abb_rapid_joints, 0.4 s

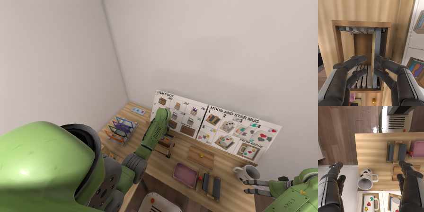R joints 33 -38 87 65 117 151 -6, 362 -386 1044, 0 0 -100, 0 100 0, 126, tips 18 -74 147, 18 74 147, -18 74 147, -18 -74 147. L joints -1 -14 55 63 133 129 -45, 490 192 946, 3 1 -100, 100 0 3, 17, tips 18 16 146, 18 -17 146, -18 -17 146, -18 15 145. Torso joints 835. Base. Head 26 45. Camera 102 33 1685, 64 31 -71, 43 -90 0
T_ROB_R: MoveAbsJ [33.5,-38.3,86.8,65.3,117.4,151.0,-6.2], vmax, fine, tool0;
T_ROB_R: g_MoveTo 126.1;
T_ROB_R: Set_thumb [18.4,-73.8,146.7];
T_ROB_R: Set_index [18.4,73.6,146.7];
T_ROB_R: Set_middle [-18.4,73.6,146.7];
T_ROB_R: Set_ring [-18.4,-73.6,146.7];
T_ROB_L: MoveAbsJ [-1.1,-13.5,55.2,62.6,133.0,128.9,-45.5], vmax, fine, tool0;
T_ROB_L: g_MoveTo 16.7;
T_ROB_L: Set_thumb [18.4,15.6,145.6];
T_ROB_L: Set_index [18.4,-17.1,146.2];
T_ROB_L: Set_middle [-18.4,-17.2,146.1];
T_ROB_L: Set_ring [-18.4,15.2,145.0];
Set_torso [835.2];
Set_base [0.0,0.0,0.0];
Set_head [25.7,45.2];

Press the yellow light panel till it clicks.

T_ROB_R: MoveAbsJ [33.5,-38.4,87.1,65.2,117.2,151.2,-6.3], vmax, fine, tool0;
T_ROB_L: MoveAbsJ [-1.1,-13.6,55.2,62.7,132.8,129.0,-45.5], vmax, fine, tool0;
T_ROB_L: g_MoveTo 20.9;
T_ROB_L: Set_thumb [18.4,19.3,147.6];
T_ROB_L: Set_index [18.4,-16.7,146.0];
T_ROB_L: Set_middle [-18.4,-16.8,145.9];
T_ROB_L: Set_ring [-18.4,21.4,149.0];
Set_torso [834.2];
